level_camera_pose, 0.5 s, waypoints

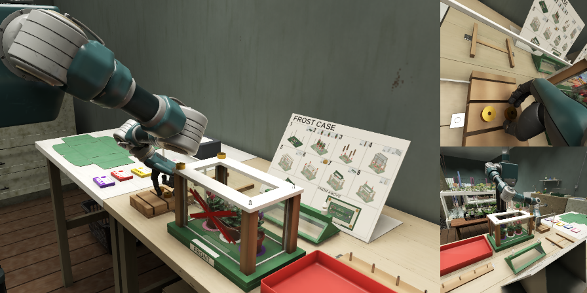R -162 514 1133, 1 100 0, 99 -1 12, 32, tips 14 23 124, 23 70 125, 6 71 125, -10 42 58, -21 40 54. Base. Camera 565, 0 30 95, 100 -1 0
R459629533501600500599499512032t500500500i500500500m500500500r500500500l500500500 B500500500

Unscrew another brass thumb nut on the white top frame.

R460616533501600500600499497033t500499500i500501500r500499507l501500504
